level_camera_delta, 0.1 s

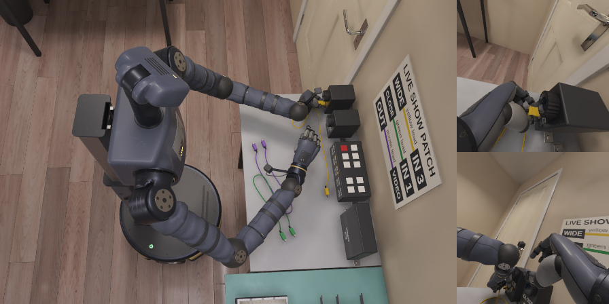R 322 1331 624, 23 43 87, 30 -88 36, 14, tips 15 26 124, 15 67 126, 7 43 74, -10 40 66, -22 39 59. L 436 1479 832, 80 60 8, 31 -28 -91, 1, tips 3 -37 122, 18 -61 126, 7 -45 62, -11 -43 56, -22 -42 51. Base. Camera 2322, 3 93 38, 100 -3 0

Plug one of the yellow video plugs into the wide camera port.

R500500501500500500499t500500500i500500499m500499499r500500500l500500500 L499501501502502500499t515468485i505537480m500501500r500500500l500500500
